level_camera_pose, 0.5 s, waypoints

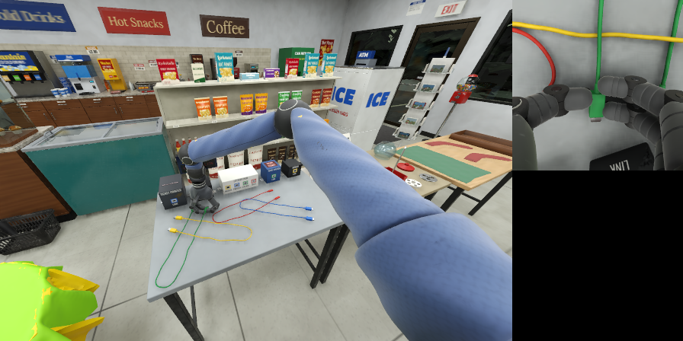R -268 684 635, 0 100 0, -99 0 13, 7, tips 0 -17 157, 15 9 159, -15 16 159. Base. Head -14 33. Camera 686, 0 55 83, 100 0 0
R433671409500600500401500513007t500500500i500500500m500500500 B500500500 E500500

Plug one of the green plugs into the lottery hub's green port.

R437654409490599511401490506000t500524485i500480488m500478488
